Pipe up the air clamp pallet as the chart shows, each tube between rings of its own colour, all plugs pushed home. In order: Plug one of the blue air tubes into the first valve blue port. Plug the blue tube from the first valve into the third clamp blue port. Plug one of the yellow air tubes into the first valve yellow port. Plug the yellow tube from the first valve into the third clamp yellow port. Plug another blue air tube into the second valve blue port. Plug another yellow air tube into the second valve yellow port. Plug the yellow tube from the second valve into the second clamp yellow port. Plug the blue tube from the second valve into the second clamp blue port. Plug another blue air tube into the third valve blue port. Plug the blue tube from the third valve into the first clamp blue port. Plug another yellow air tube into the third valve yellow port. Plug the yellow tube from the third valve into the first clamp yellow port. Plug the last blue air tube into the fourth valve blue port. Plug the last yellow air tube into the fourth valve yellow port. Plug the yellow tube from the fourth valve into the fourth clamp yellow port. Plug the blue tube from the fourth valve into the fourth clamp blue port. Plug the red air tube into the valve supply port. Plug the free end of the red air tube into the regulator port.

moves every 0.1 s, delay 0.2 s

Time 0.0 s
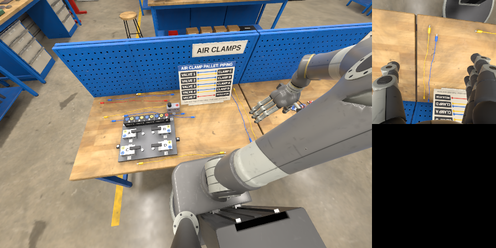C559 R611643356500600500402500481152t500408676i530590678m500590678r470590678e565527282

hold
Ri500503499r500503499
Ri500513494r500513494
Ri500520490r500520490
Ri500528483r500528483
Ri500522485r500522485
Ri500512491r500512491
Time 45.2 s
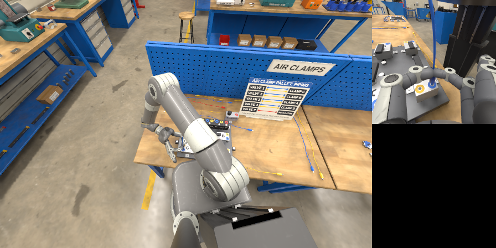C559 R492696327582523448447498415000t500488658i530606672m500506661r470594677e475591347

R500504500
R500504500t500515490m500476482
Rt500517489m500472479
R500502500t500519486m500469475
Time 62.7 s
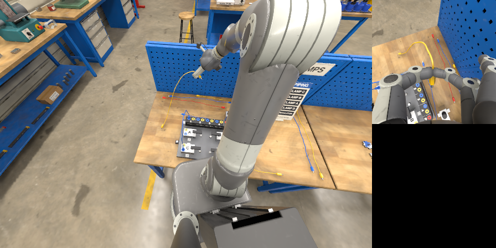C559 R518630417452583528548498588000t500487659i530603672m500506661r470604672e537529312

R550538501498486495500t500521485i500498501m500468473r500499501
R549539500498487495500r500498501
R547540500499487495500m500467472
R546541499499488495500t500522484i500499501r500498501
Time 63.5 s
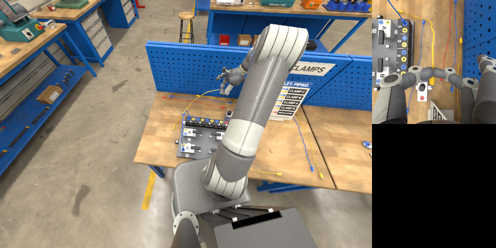C559 R561665416457590505510499600000t500487658i530600674m500506661r470600674e558552337

R523535492501496499500t500524482m500464468r500498501
R507526488502500503500i500498501m500464467
R490517484504505508500t500522483m500465470r500499500
R475509481506510514500t500520485i500499500m500468473
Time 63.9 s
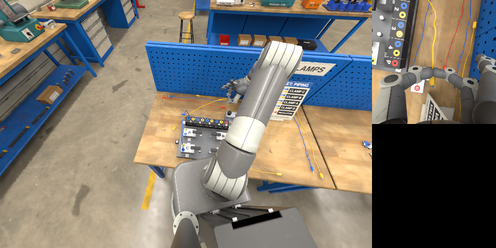C559 R574683413457590501500499600000t500487658i530598675m500506661r470598675e566562341

R463501479509513520500t500519487i500501499m500470477r500501499
R458496478510515523500t500517489i500504498m500473480r500503498
R458495479510516525500i500505498r500505498
R459495481510516525500t500518488i500505498m500472479r500505498
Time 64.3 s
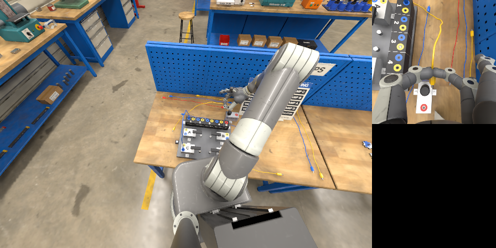C559 R561686405438577518517490598000t500487659i530598675m500506661r470598675e577558332

R459496481510516526500m500471478
R458497480510516526500t500519487m500471477
R455498480510516525500m500470476
R454499482510515523500t500519486
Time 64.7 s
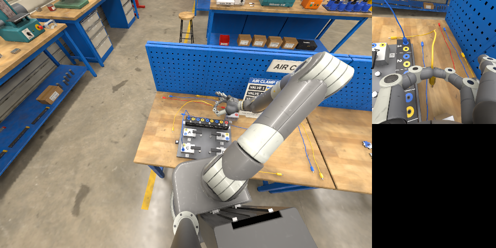C559 R543683397423546545544488589000t500487659i530603672m500506662r470603672e594565322

R455502485508513520500t500520486m500469475r500499500
R458505488506509515500i500499500m500469474
R462508492503504508500t500520485m500468473
R468510495t500521485i500499501r500499501
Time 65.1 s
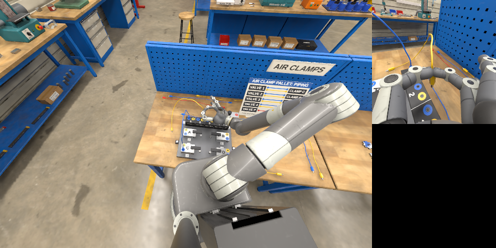C559 R523683390425514565565495576000t500487659i530603672m500506662r470603672e610587317

R476510498t500520485i500497502m500468474r500497502
R486508499t500517488i500493504m500472479r500493504
R494503499t500514491i500494503m500477484r500493503
Ri500496502m500478484
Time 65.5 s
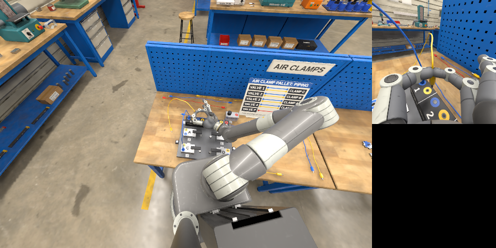C559 R511687388426510566566496575000t500487659i530601674m500506662r470601674e610597321

R500500500t500514491i500498501r500497501
hold
hold
R501502498499500502500i500499500
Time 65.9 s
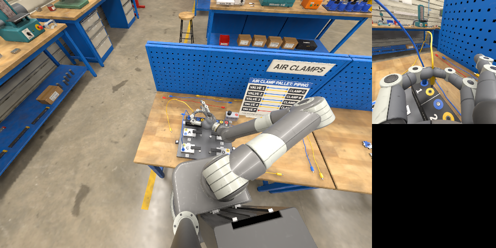C559 R510687388426510566566496575000t500487659i530596676m500506662r470594676e610597322

R502505496499500504500
R503507496499500504500
R503508497499500503500
R500507500
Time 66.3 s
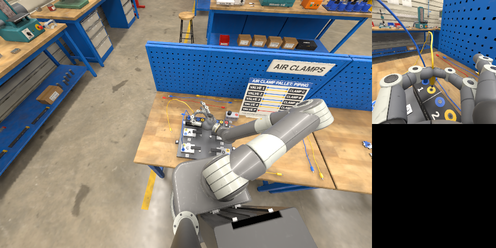C559 R511689387425508566566500575000t500487659i530594676m500506662r470594676e611600321

R498506502
R497505503
R497505503
R498505502
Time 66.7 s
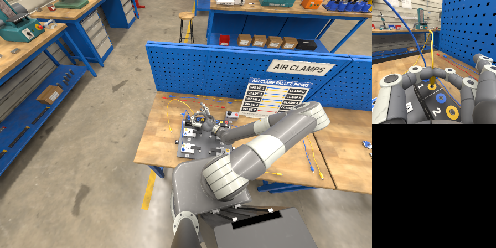C559 R510692387425507566566502575000t500487659i530595676m500506662r470594676e611604322

R499504500
R500504499t500513492m500479486
R501505499t500512492i500503499m500480486r500503499
Rt500511493i500506497m500481488r500506497
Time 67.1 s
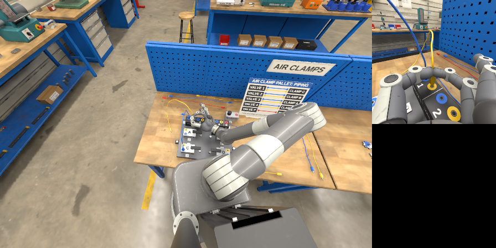C559 R510694388425507566566501575000t500487659i530595676m500506662r470594676e611606323

Rt500509494i500509496m500485490r500509496
Rt500507496i500510494m500488493r500511494
Rt500505497i500511493m500492495r500512493
Ri500511493r500511493
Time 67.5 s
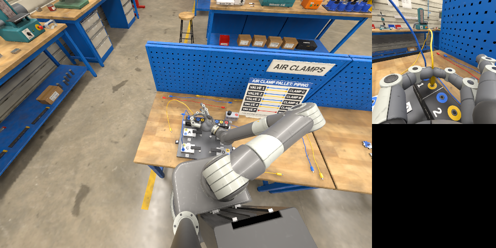C559 R510694388425507566566502575000t500486659i530603672m500506662r470603672e611606323

R501503500499500498500i500510494r500509494
R501504500499500496500i500507495r500506496
R501504500499500495500r500504497
R501504500498500495500i500502498r500503498
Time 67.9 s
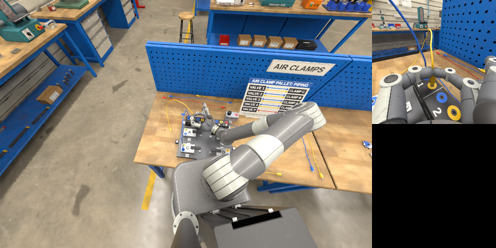C559 R510694388425509566566500575000t500486660i530615665m500506662r470615665e610604323

R501503499498500495500
R501504499498500495500
R501504500498500494500
R501505500498500494500
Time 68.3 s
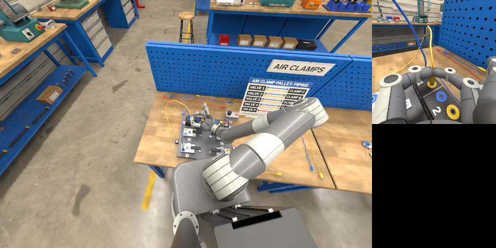C559 R510695388426516566566498575000t500486660i530617663m500506662r470618663e609599325

R502505500498500494500
R503506500498500495500
R503506500498501495500
R503506500498501494500
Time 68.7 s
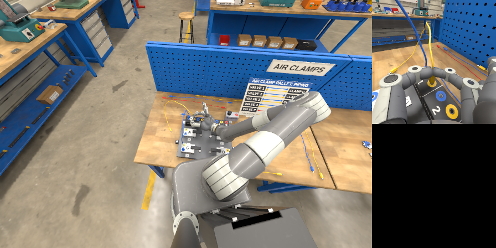C559 R510695388428523565566495575000t500486660i530617663m500506662r470618663e606594326

R503507500498500494500
R503507500498500494500
R503508499498500494500
R503509499498500494500
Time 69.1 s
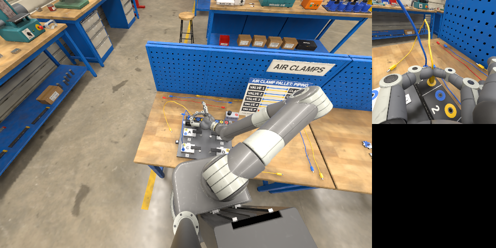C559 R509695388430529565566492575000t500486660i530617663m500506662r470618663e603589328

R504512500
R504515500
R503512500m500490495
R503511499t500506496m500489494
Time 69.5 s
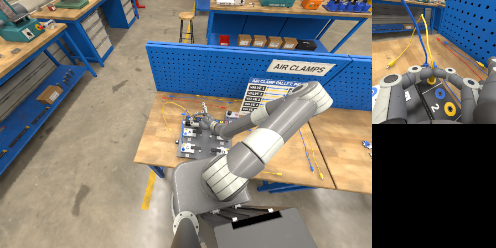C559 R509697388431533564565490575000t500486659i530617663m500507662r470618663e602587329

hold
Rt500507496i500499501m500488494r500498501
R503511499t500508496m500487493
hold
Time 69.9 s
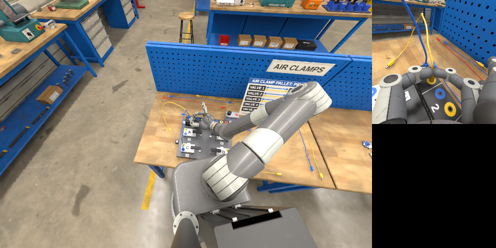C559 R509697388431533564565490575000t500486659i530617663m500507662r470617663e602587330

Rt500509495i500498502m500485492r500499501
hold
Ri500498502m500484490r500498501
Rt500510494m500483490r500498501
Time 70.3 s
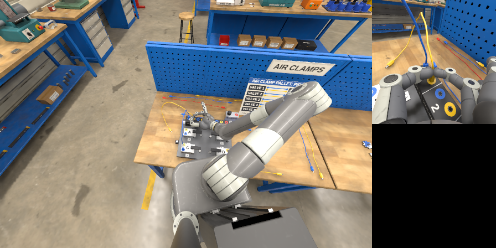C559 R509697388431533564565490575000t500486659i530616665m500507662r470615664e601587330

Ri500500499r500498501
Rt500511493i500502499m500482489r500499501
Ri500500499m500481488
Rt500512493i500497502r500499501
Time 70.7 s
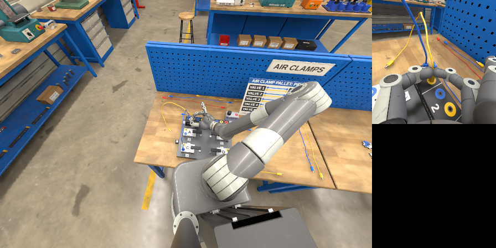C559 R509697388431533564565490575000t500486659i530615665m500507662r470613666e601587330

Rm500480487r500498501
hold
Rt500513492i500498501m500478486r500498501
hold
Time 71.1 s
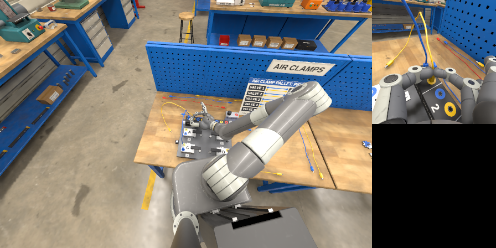C559 R509697388431533564565490575000t500486659i530612667m500507662r470611667e602587330

Rt500514491i500498501m500477485r500499501
hold
Rt500515491i500498501m500476484r500498501
hold
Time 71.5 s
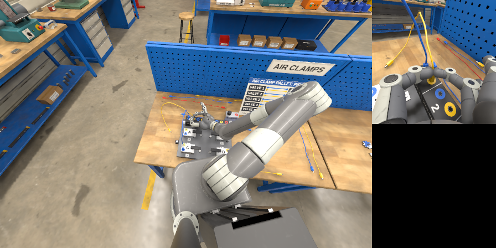C559 R509697388431533564565490575000t500486659i530610668m500507662r470610668e602587330

Rt500516490i500498501m500475483r500498501
Ri500499501m500474482r500499501
hold
Rt500516489i500499501m500473481r500499501
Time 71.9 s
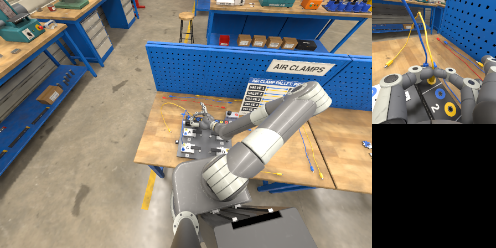C559 R509697388431533564565490575000t500487659i530608669m500507662r470608669e602587330

R503508499t500513491i500501499m500478485r500502499
R503505499t500501496i500509494m500495493r500509494
R503502499t500490498i500513490m500512498r500514490
R503500499t500488499i500512491m500517499r500514489e503499496
R502499498t500488500i500509493m500519501
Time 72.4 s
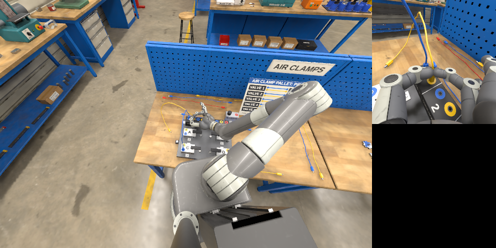C559 R509696388431534564565490575000t500486659i530612666m500507660r470613666e601586329

R501498499t500493500i500505497m500510501r500505496
R504499497t500498500i500504497m500503500
R509499492i500501499m500499500
R518492494501496497500
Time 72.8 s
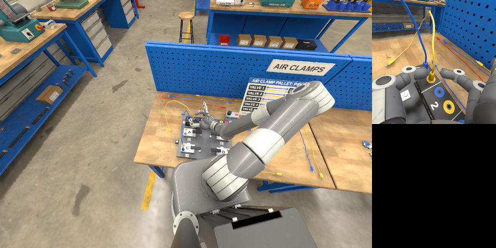C559 R510696387431534564565490575027t500474658i530624658m500525660r470625657e602585327

R527483500503491492500
R530474512503486488500e483451484
R526468522502482486500e470446490
R520463529502480484500e455445501
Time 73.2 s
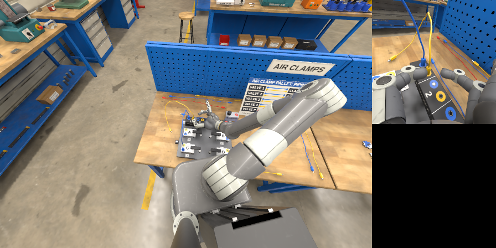C559 R519691386429538559557483580026t500474658i530624657m500524660r470625657e599571321

R510458535501478481500
R498456539500478480500
R483459539499480480500
R471464537498482481500
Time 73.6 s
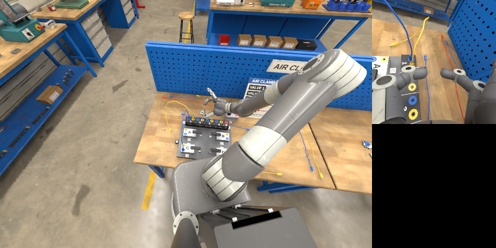C559 R526674399426556537523470592026t500474658i530624657m500524660r470625657e576549323

R462472534498484481500
R458478531498485481500
R455485527498487482500
R452490524498489483500
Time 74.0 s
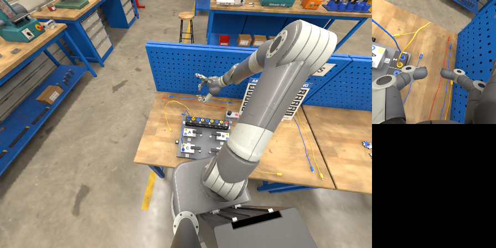C559 R514660414438577516489471595026t500474658i530624657m500524660r470625657e552542329

R451495520497491483500
R449501517497493482500
R448505513497494482500
R447510509496497481500
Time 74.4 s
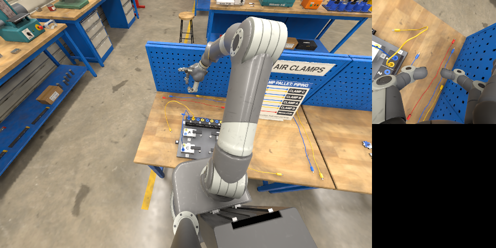C559 R493657424459591504467482593026t500474658i530624657m500524660r470625657e531546337

R447515506496500481500
R446522502497503481500
R445528497497506481500
R448534490497509482500
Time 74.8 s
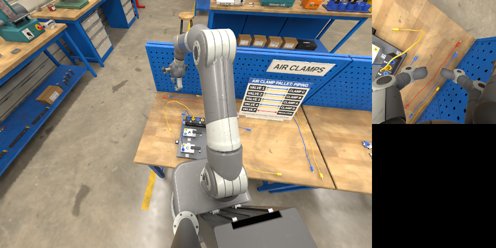C559 R471662428486599497461498592026t500474658i530624657m500524660r470625657e506557344

R453539484498512482500
R463543475500515483500
R473545467501518485500
R487544460502521490500
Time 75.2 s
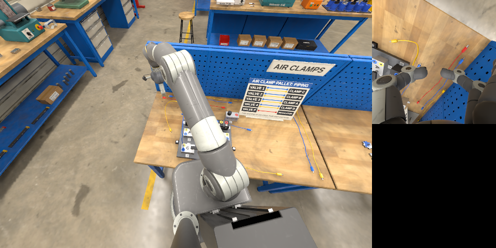C559 R449677422513599492478510597026t500474658i530624657m500524660r470625657e481576345

R498542457503522495500
R509538454504523499500
R517534453505524500500
R522529455505524501500
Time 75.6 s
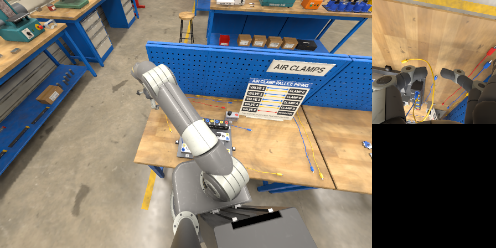C559 R445696404524597489511508599026t500474658i530624657m500524660r470625657e472577338

R523524458505522501500
R522518465505518500500
R520513471504514499500
R520510474503512499500
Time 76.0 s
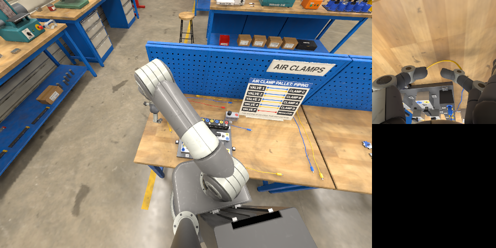C559 R454708385519598490545501589026t500474658i530624657m500524660r470625657e472568331

R520509476503512499500
R514507483502509499500
hold
R500501499500500500500
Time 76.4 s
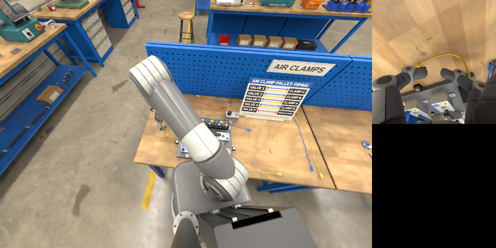C559 R463713374519598491561495579026t500474658i530624657m500524660r470625657e471564328

R500500500
hold
hold
R500500501
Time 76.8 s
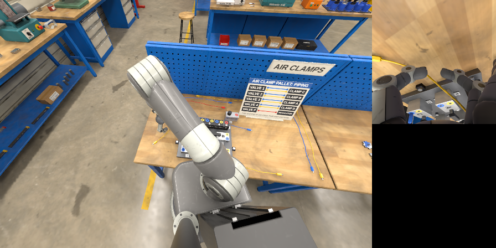C559 R463713373519598492562495579026t500474658i530624657m500524660r470625657e471564327

hold
hold
hold
hold
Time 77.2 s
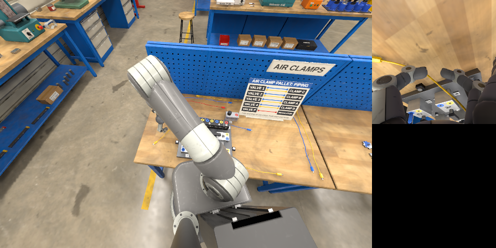C559 R463713374519598492562495579026t500474658i530624657m500524660r470625657e471564327

hold
hold
R497495502499496500500
R493489504499490500500
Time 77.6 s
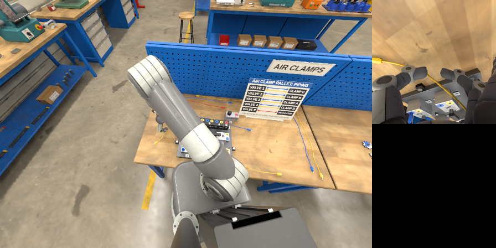C559 R463713374519598492562495579026t500474658i530624657m500524660r470625657e471564327

R490483506498485500500
R487478508498480501500
R485473509497475501500
R485470508497471500500
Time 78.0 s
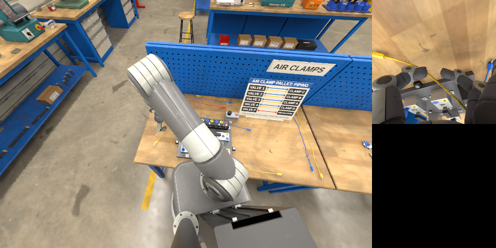C559 R460708376520598493547497588026t500474658i530624657m500524660r470625657e473561326

R485469506497470500500
R487470504497470500500
R489471502498469500500
R490472500498469500500
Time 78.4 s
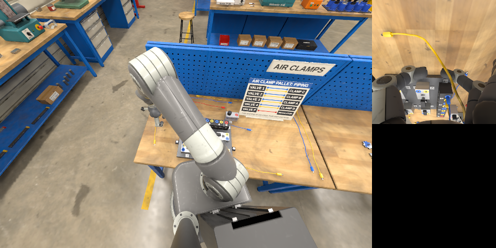C559 R454694379521598498504501600026t500474658i530624657m500524660r470625657e477554323

R491474497498469500500
R493475496498469500500
R494477494498470500500
R494479492498470500500
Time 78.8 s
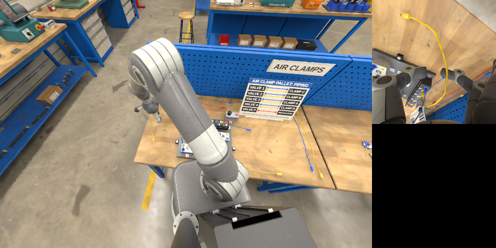C559 R449682379520598505456504590026t500474658i530624657m500524660r470625657e483546318

R494483489498469500500
R495485489499469499500
R496488488499469499500
R496491487498469500500
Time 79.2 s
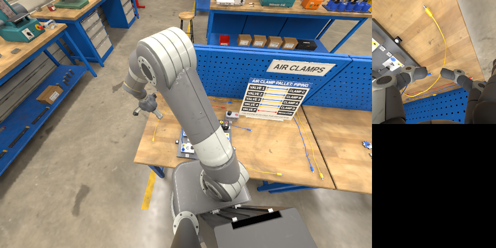C559 R446674375516598512420506559026t500474658i530624657m500524660r470625657e489540314

R496494486498470499500
R496496486499470499500
R496500486499469499500
R497503486499469499500
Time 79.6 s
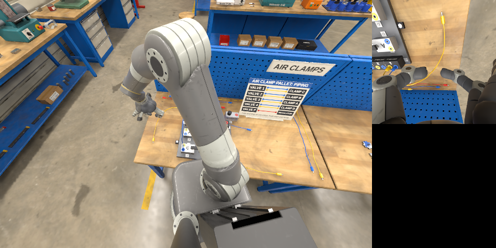C559 R444670369510598516401508515026t500474658i530624657m500524660r470625657e494535310

R497507486499470499500
R497510486499470499500
R497512486499469499500
R498514487499469499500
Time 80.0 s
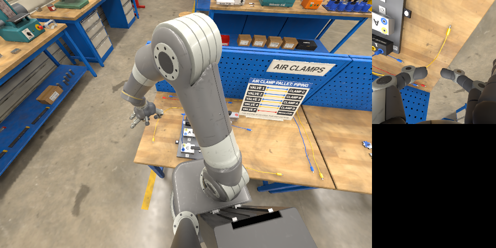C559 R443672363503598518406509468026t500474658i530624657m500524660r470625657e498534310

R499517488499470499500
R499519489498470499500
R499521490498469499500
R500522491498469499500
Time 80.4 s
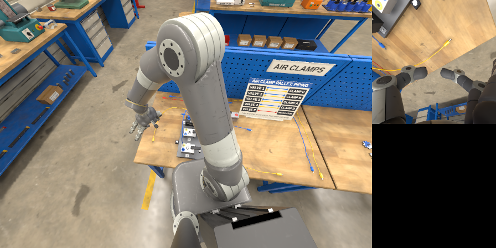C559 R442679357497599517432510428026t500474658i530624657m500524660r470625657e499536315

R501523491498470500500
R501524491498470501500
R501524492497469501500
R500524493496469501500
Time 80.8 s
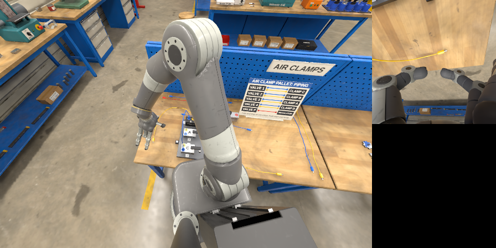C559 R441689353491599511473508404026t500474658i530624657m500524660r470625657e500541324

R500525494495469501500
R501525495495470501500
R502524496495470502500
R502524495495471502500
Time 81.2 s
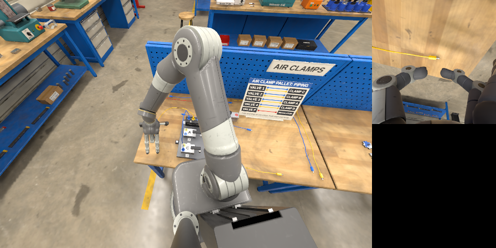C559 R441700349488599499521502402026t500474658i530624657m500524660r470625657e506552339

R502521496495474502500
R501517497495478501500
R501513498497484501500
R501509498498489501500
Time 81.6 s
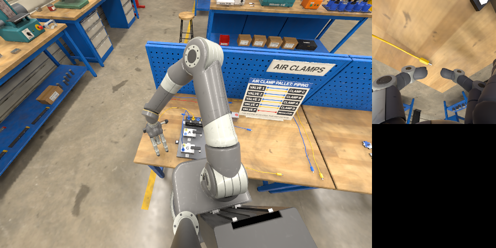C559 R442710347488598487559496420026t500474658i530624657m500524660r470625657e512566352

R501504498499494501500
R500501500
hold
hold
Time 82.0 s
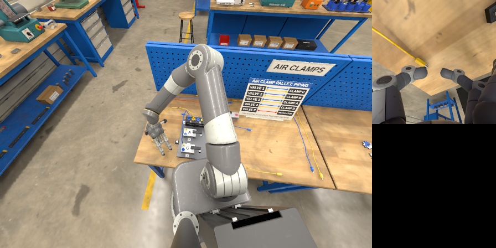C559 R442713346489598482571495429026t500474658i530624657m500524660r470625657e513570354

hold
hold
R501498504501505500500
R501495508502510500500
R502493511503515500500
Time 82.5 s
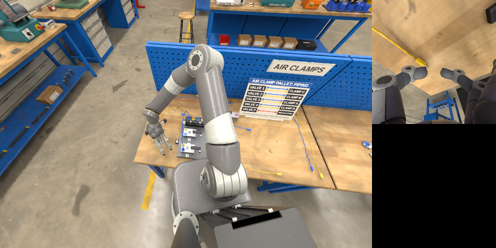C559 R443713347489598483568495427026t500474658i530624657m500524660r470625657e513569354

R502492514504519499500
R503490518505523499500
R503488521506527500500
R503486522506530500500
